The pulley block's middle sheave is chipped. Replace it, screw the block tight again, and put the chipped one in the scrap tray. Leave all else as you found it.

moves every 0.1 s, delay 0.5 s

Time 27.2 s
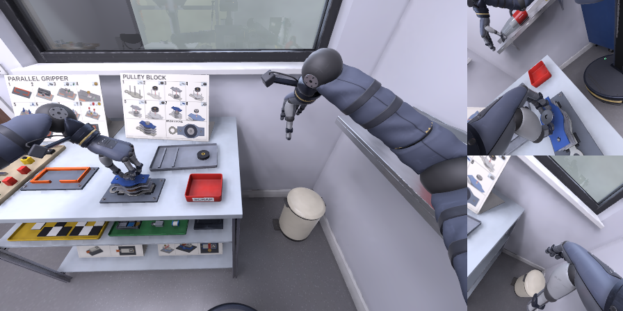C541 R542573364500600500511500599096t515488623i521606624m504606625r487607622l472604602e598557294 L413602338499600500402499481023t514473624i524436626m506435625r490460560l479460554e363557260

L500500499500459500500
L500500500500458500500r499499499
L501500499500455501500
L501500499500452501500
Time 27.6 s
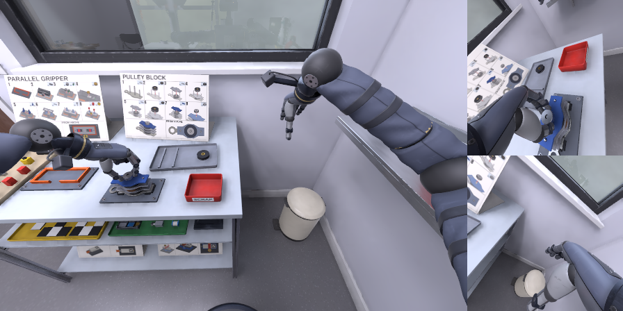C541 R542573364500600500511500599096t515488623i521606624m504606625r487607622l472604602e598557294 L413602338500600500439500421023t515473624i524436626m506435625r490460558l479459552e361555248

Re500500501 L500500500500450500500e510502542
L500500500499449500500
L500500500499448501500e519501554
L500500500499449501500
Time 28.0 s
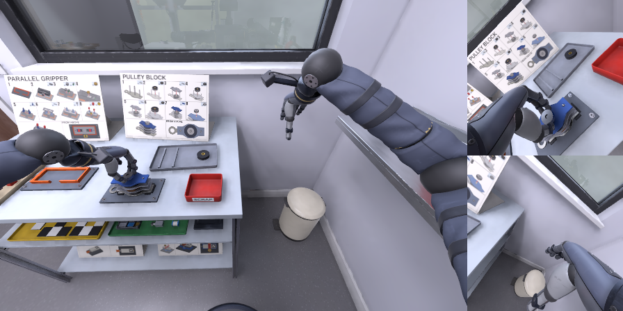C541 R542573364500600500511500599096t515488623i521606624m504606625r487607622l472604602e598557294 L413602338501600500497500400023t515473624i524435626m505435625r490458556l478458551e361556251

L501499500499465502500
hold
L500500499
L500500499499500500500
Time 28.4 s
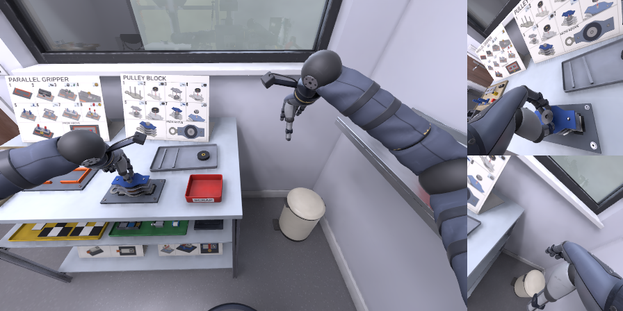C541 R542574364500600500511500599096t515488623i521606624m504606625r487607622l472604602e598558294 L413603338502600501566499425023t515473624i524435626m505435625r490458556l478458551e367558270

Lt502487497i498508498m501506498r500499500
Lt500495499i499503499m500502499
L500500499500501500500t500501500i500499500m500499500r500501500
L500500499500506500500t500502500i500498500m499498500r500501500
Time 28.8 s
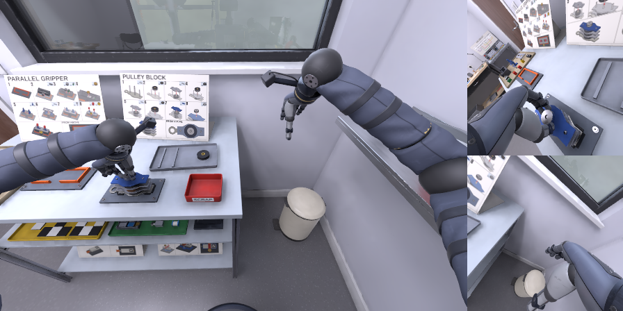C541 R542573364500600500511500599096t515488623i521606624m504606625r487607622l472604602e598557294 L413602337500600501590500457023t515473624i524436626m505435625r490458556l478458551e371558279

L500500500500512500500t500503500i500497500m500497500
L500500500500526500500t500504500i500496500m500496500
L500500500500541500500i500497500
L500499499500549500500t500501500i500497500r500501502l500501501
